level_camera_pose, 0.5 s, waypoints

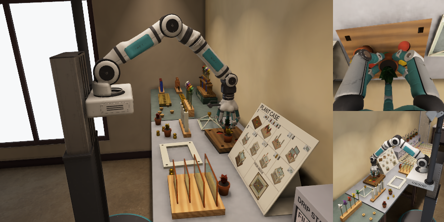R 307 516 1285, -1 100 1, 78 0 62, 40, tips 0 -28 146, 27 -9 146, 17 22 147, -17 23 146, -27 -9 147. Base. Camera 1430, -1 31 95, 100 5 0
R577629571499600501578500562040t500500500i500500500m500500500r500500500l500500500 B500500500

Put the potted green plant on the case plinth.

R579630569500600500578500563026t500516493i478507489m485481488r514481489l523508488
